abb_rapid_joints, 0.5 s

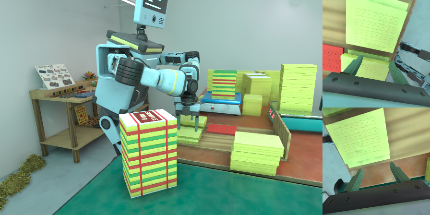R joints 108 56 -105 113 -100 76 -29, 438 -281 92, 1 -3 -100, 100 -3 1, 76. L joints 112 -10 -109 83 -87 72 1, 388 -121 92, 0 2 -100, -100 3 0, 75. Torso joints 451. Base. Camera 626 -1206 464, -32 91 -27, 95 33 -2
T_ROB_R: MoveAbsJ [107.9,55.9,-105.1,113.1,-100.2,75.8,-29.3], vmax, fine, tool0;
T_ROB_R: g_MoveTo 76.1;
T_ROB_L: MoveAbsJ [111.6,-9.8,-109.2,83.3,-87.1,72.0,0.7], vmax, fine, tool0;
T_ROB_L: g_MoveTo 75.1;
Set_torso [450.6];
Set_base [0.0,0.0,0.0];

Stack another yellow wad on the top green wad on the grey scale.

T_ROB_R: MoveAbsJ [102.2,52.8,-106.4,108.9,-104.3,71.0,-29.6], vmax, fine, tool0;
T_ROB_L: MoveAbsJ [106.4,-12.0,-112.9,78.9,-90.6,68.7,1.0], vmax, fine, tool0;
Set_base [0.1,0.1,0.0];
